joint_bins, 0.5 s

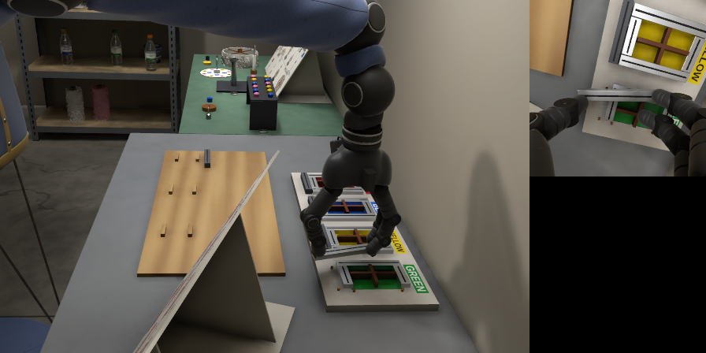R joints 113 26 -122 77 -73 25 117, 922 -218 70, 0 1 -100, 92 38 0, 74, tips 0 -50 176, 15 54 178, -15 38 177. Torso joints 532. Base. Camera 855 -1009 561, -9 90 -43, 99 12 4

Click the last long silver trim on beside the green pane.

117 124 125 86 121 133 136 100 128 129 128 128 128 128 128 128 128 128 128 128 128
